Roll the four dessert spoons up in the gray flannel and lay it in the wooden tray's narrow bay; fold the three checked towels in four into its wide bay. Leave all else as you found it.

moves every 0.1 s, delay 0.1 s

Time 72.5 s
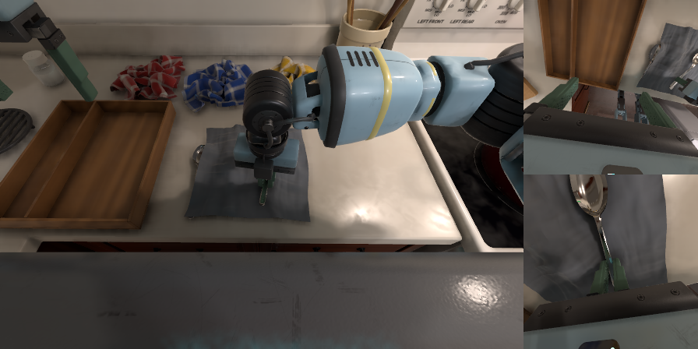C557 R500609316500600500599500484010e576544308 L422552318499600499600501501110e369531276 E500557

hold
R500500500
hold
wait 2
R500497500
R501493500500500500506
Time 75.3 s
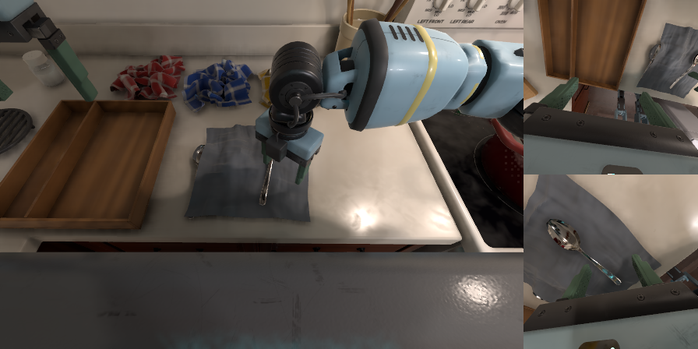C557 R510602320500600500575500433075e586541305 L422552318499600499600501501110e369531275 E500557

R510500504500516500500
R509500504500516500508e507496498
R509499504500516499500
R509499504500515500507
R508500505500515500500
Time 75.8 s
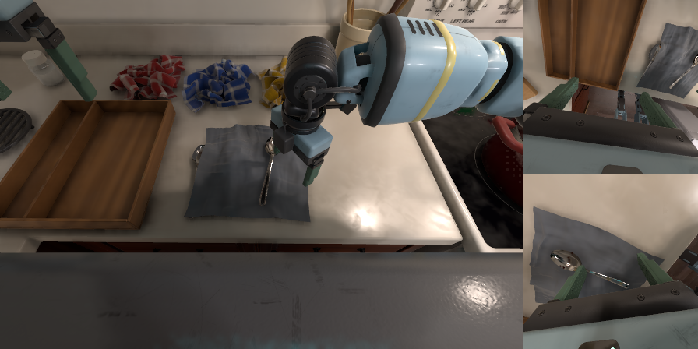C557 R515601322500600500551500414097e590539304 L422552318499600499600501501110e369531275 E500557

R508502505500516500505
R507503505500516500500
R505505504500515500504
R503507504500515500500
R502509505500516500503
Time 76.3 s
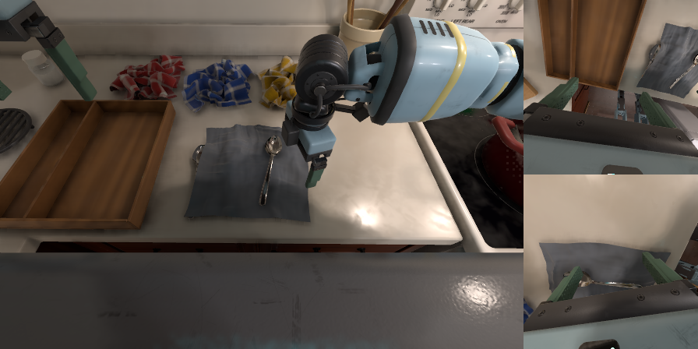C557 R519603325500600500523500403107e592541303 L422552318499600499600501501110e369531275 E500557

R502510505500516500500
R503511504500514499500
R502513502500508499500
R500513501
R500508501
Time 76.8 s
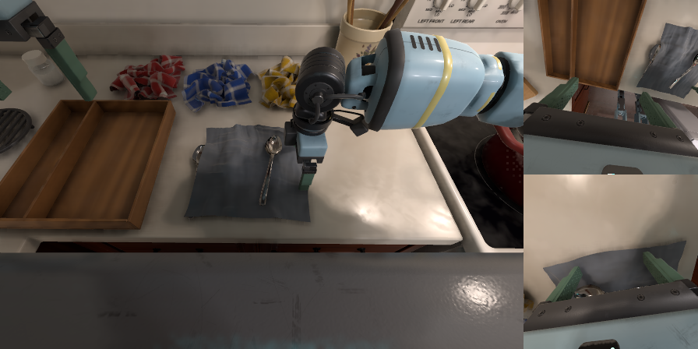C557 R520609327500600500500500400110e592544303 L422552318499600499600501501110e369531275 E500557

R500502500
hold
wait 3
R500501500
hold
R500502500
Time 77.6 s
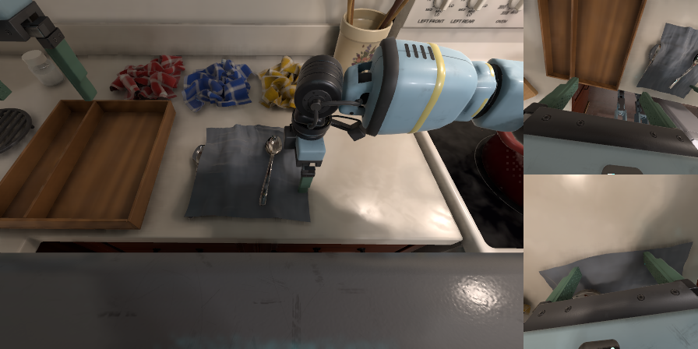C557 R520611327500600500501500400110e592545303 L422552318499600499600501501110e369531275 E500557

R500502500
R500502500
R500502500
hold
R500501500500501500500
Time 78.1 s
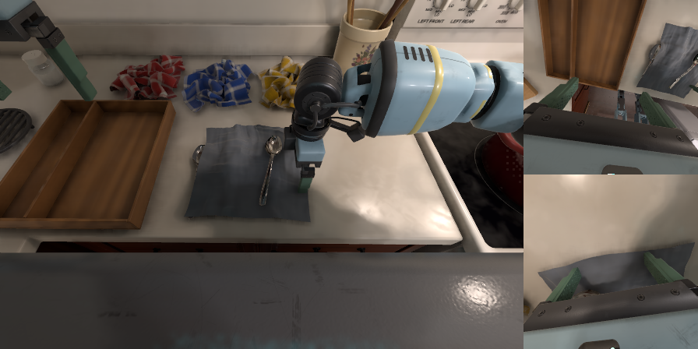C557 R520611327500600500500500400110e592545303 L422552318499600499600501501110e369531276 E500557

hold
R500501500
hold
R502502500
R505502500
R510502500
R514502500
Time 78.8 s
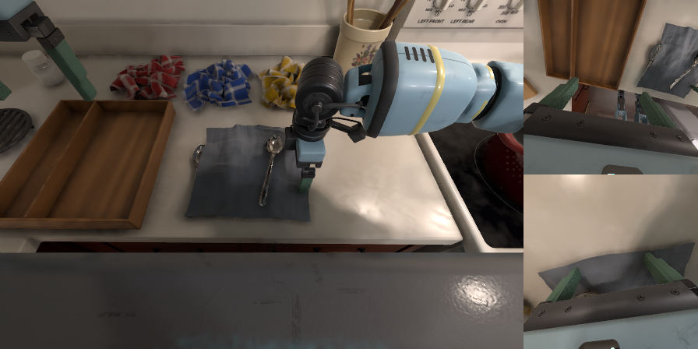C557 R520611327500600500500500400110e593545303 L422552318499600499600501501110e369531276 E500557

R517502500
R517503500
R517503500
R518503499
R518503499
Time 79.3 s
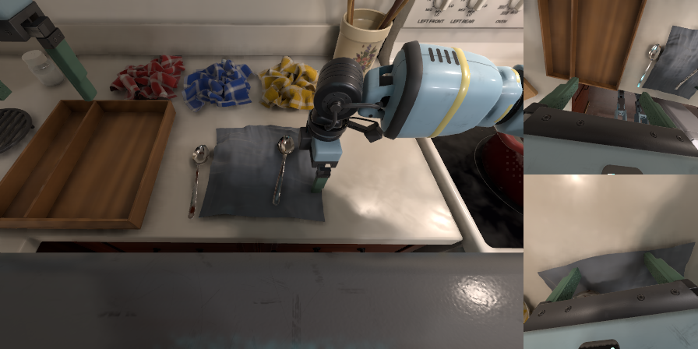C557 R529611327500600500500500400110e601545299 L422552318499600499600501501110e369531276 E500557

R518503500
R516503500
R512503500
R508503500
hold
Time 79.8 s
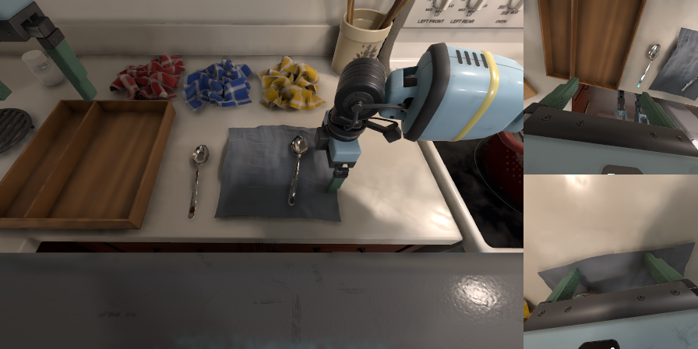C557 R536611327500600500500500400110e606545296 L422552318499600499600501501110e369531276 E500557

hold
hold
R504503500
R507503500
R510503499
R514503499
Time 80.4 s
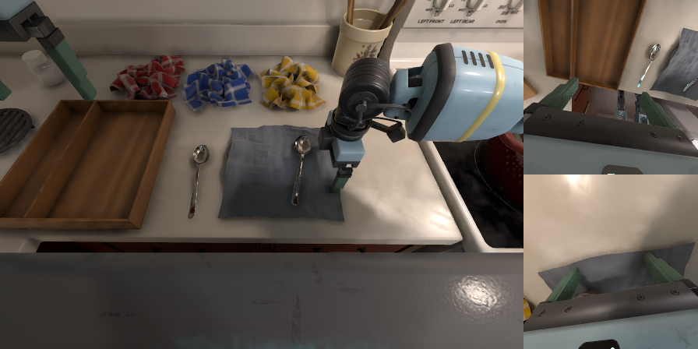C557 R538611327500600500500500400110e608545294 L422552318499600499600501501110e369531276 E500557

R516503500
R517503500
R517503500
R517503499
R517503499
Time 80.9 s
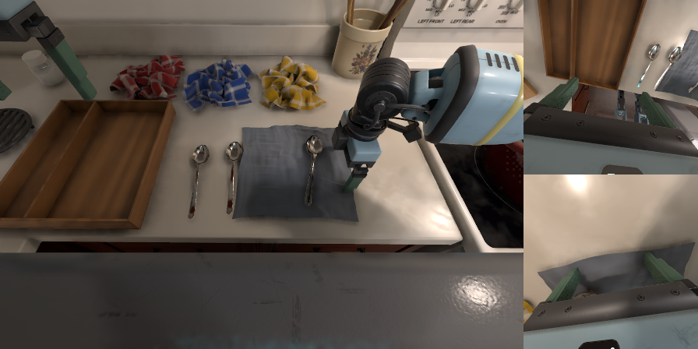C557 R546611327500600500500500400110e614545290 L422552318499600499600501501110e369531276 E500557

R517503500
R517503500500500500500
R517503500
R517503500
R517503500
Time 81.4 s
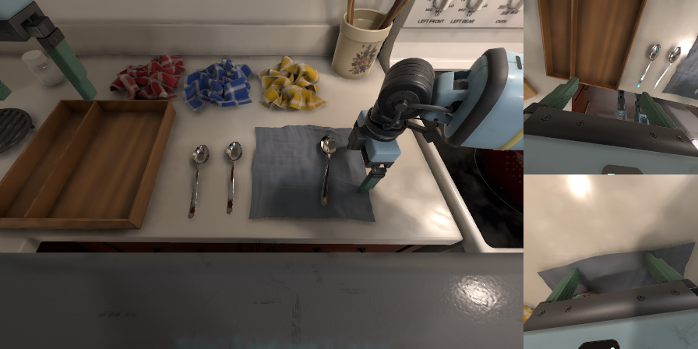C557 R554611327500600500500500400110e618545286 L422552318499600499600501501110e369531276 E500557

R515503500
R512503500
R508503499
hold
R502503500
